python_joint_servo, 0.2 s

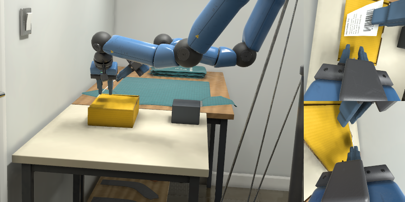R joints -27 14 88 -5 -53 -84, 631 52 166, 71 29 -65, 60 24 76, 0. L joints 3 26 72 28 -89 -69, 635 143 130, 18 -46 -87, -93 -38 1, 28. Torso joints 758. Base. Camera -327 1783 510, 41 -89 -21, -90 -43 4
right.servo_j([-0.476, 0.245, 1.540, -0.085, -0.919, -1.460])
right.gripper.move(0.000)
left.servo_j([0.058, 0.461, 1.259, 0.488, -1.546, -1.210])
left.gripper.move(0.028)
torso.move(0.758)
base.move(0.000, 0.000, 0.000)

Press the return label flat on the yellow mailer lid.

right.servo_j([-0.481, 0.252, 1.524, -0.089, -0.908, -1.454])
left.servo_j([0.057, 0.461, 1.260, 0.489, -1.546, -1.210])
